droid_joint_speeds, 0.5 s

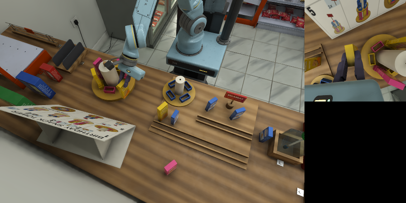R joints 37 17 25 116 143 -17 34, 569 -153 1014, 57 -20 -79, -17 -98 13, 16. Torso joints 457. Base. Camera 888 171 1604, -42 -25 -87, -40 91 -7

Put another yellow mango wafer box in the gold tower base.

[0.39, -0.07, 0.13, 0.12, 0.16, 0.01, -0.34, 0.99, 0.000, 0.000, 0.000, 0.000]
